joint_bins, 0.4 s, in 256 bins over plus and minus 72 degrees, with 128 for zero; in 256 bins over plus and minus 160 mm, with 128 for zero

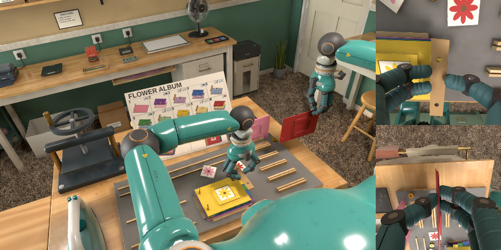R joints 93 91 -64 98 -75 99 32, 444 -390 1084, 1 0 -100, -100 1 -1, 0, tips 0 -7 145, 12 7 146, -12 6 146. L joints 106 27 -79 96 -84 83 -1, 392 -65 958, 0 -1 -100, -2 -100 1, 14, tips 0 16 129, 12 -15 130, -12 -15 130. Torso joints 469. Base. Camera -157 262 1638, 78 -23 -59, -35 -93 -10

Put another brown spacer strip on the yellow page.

128 128 128 128 128 128 128 0 128 128 128 128 128 128 128 128 128 120 157 129 155 126 125 125 23 128 128 129 128 128 128 128 128 128 128 128 128 128
